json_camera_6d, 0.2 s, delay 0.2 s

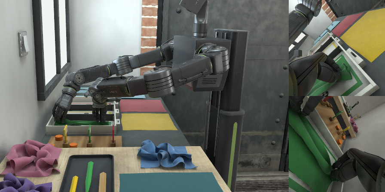R -373 108 1399, -37 91 20, 4 23 -97, 0, tips 13 28 104, 21 38 104, 2 37 105, -10 38 102, -23 40 91. L -185 113 1399, -3 96 27, 11 27 -96, 0, tips 13 -36 103, 18 -47 106, 4 -44 105, -11 -40 102, -23 -42 92. Base. Camera 501, 3 -97 -25
{"right": {"position": [-0.373, 0.108, 1.399], "rotation": [0.929, 0.350, 0.123, 0.042, 0.230, -0.972], "gripper": 0.000, "thumb": [0.013, 0.028, 0.104], "index": [0.021, 0.038, 0.104], "middle": [0.002, 0.037, 0.105], "ring": [-0.010, 0.038, 0.102], "little": [-0.023, 0.040, 0.091]}, "left": {"position": [-0.185, 0.113, 1.399], "rotation": [0.993, 0.003, 0.114, 0.109, 0.267, -0.957], "gripper": 0.000, "thumb": [0.013, -0.036, 0.103], "index": [0.018, -0.047, 0.106], "middle": [0.004, -0.044, 0.105], "ring": [-0.011, -0.040, 0.102], "little": [-0.023, -0.042, 0.092]}, "base": [0.000, 0.000, 0.000]}

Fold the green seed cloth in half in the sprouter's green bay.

{"right": {"position": [-0.372, 0.121, 1.391], "rotation": [0.928, 0.352, 0.123, 0.042, 0.229, -0.973], "gripper": 0.000, "thumb": [0.014, 0.042, 0.099], "index": [0.017, 0.030, 0.101], "middle": [0.004, 0.034, 0.103], "ring": [-0.010, 0.039, 0.102], "little": [-0.023, 0.041, 0.092]}, "left": {"position": [-0.184, 0.129, 1.389], "rotation": [0.993, 0.003, 0.114, 0.109, 0.266, -0.958], "gripper": 0.000, "thumb": [0.014, -0.048, 0.098], "index": [0.017, -0.039, 0.102], "middle": [0.003, -0.041, 0.104], "ring": [-0.011, -0.040, 0.102], "little": [-0.023, -0.042, 0.092]}, "base": [0.000, 0.000, 0.000]}
